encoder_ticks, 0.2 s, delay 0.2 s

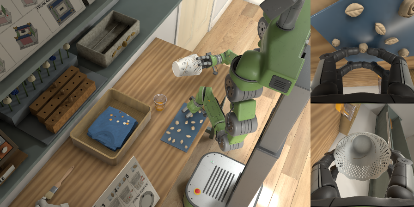R joints 50 -5 29 35 140 -135 -101, 437 -246 162, 57 81 14, -49 20 85, 112, tips 18 -65 147, 18 63 147, -18 64 147, -18 -62 147. L joints -46 -23 19 92 16 -85 -38, 346 -25 19, 32 -12 -94, 34 94 0, 14, tips 18 17 131, 18 -14 131, -18 -6 129, -18 6 129. Torso joints 835. Base. Camera -22 1138 1606, 28 -55 -78, -87 -49 3
2613,1987,2382,2448,3643,507,904,112,18,-65,147,18,63,147,-18,64,147,-18,-62,147,1526,1792,2268,3099,2227,1084,1614,14,18,17,131,18,-14,131,-18,-6,129,-18,6,129,835,0,0,2048

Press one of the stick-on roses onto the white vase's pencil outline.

2613,1989,2381,2446,3645,506,904,97,17,-35,150,19,21,148,-17,25,148,-17,-26,148,1523,1784,2311,3132,2268,998,1634,0,18,7,126,18,0,124,-18,4,124,-18,-3,123,835,0,0,2048
